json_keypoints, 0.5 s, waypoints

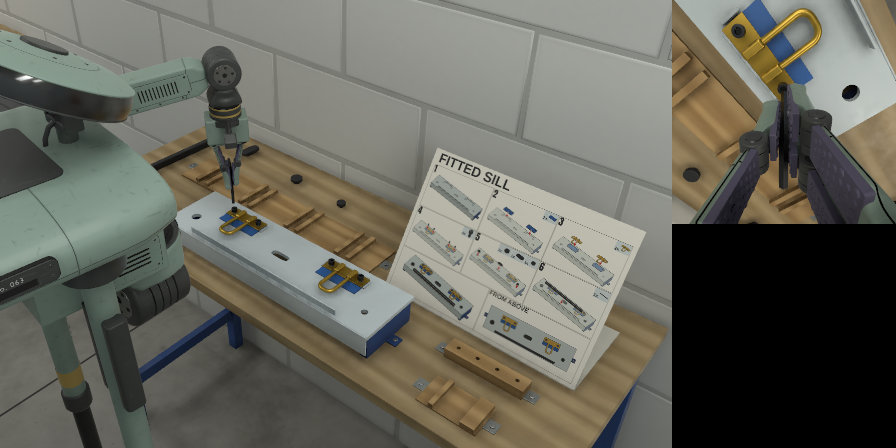R 548 216 160, 0 0 -100, -88 48 0, 5. Base. Camera -156 -898 976, 54 60 -59, 75 -67 1
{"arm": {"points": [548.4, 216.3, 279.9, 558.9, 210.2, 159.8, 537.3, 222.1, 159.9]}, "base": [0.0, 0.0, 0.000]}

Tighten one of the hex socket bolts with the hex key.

{"arm": {"points": [553.7, 216.8, 285.9, 561.7, 222.6, 165.9, 545.8, 210.4, 165.9]}, "base": [-0.4, 0.4, 0.000]}
